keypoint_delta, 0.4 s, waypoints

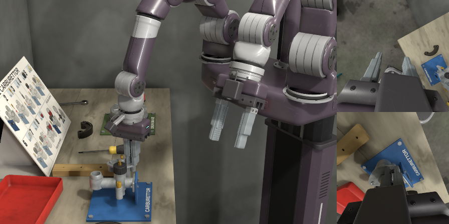R -100 658 1230, 0 100 0, 92 0 -38, 8. L 120 430 893, -26 91 -33, -79 0 61, 49. Base. Camera 1583, 0 39 92, 100 0 0

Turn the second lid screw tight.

R499503501511500500494500501 L500500500 B500500500
